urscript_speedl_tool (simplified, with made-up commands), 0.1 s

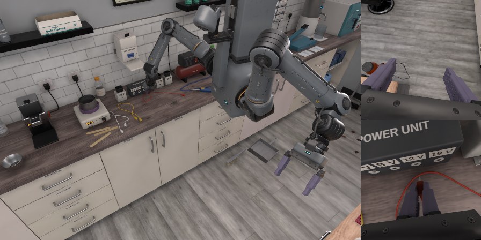R -267 1002 1506, -28 86 42, 83 0 55, 13. L 355 660 449, -50 74 -46, -55 14 82, 94. Base. Camera 1047, -1 65 76, 100 2 0

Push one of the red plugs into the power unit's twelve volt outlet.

right: speedl(in_tool([0.035, -0.005, 0.021, 0.00, 0.00, 0.00]), a=5)
right: rq_move(254)
left: speedl(in_tool([0.000, 0.000, 0.000, 0.00, 0.00, 0.00]), a=5)
left: rq_move(0)
set_base([0.000, 0.000, 0.00])
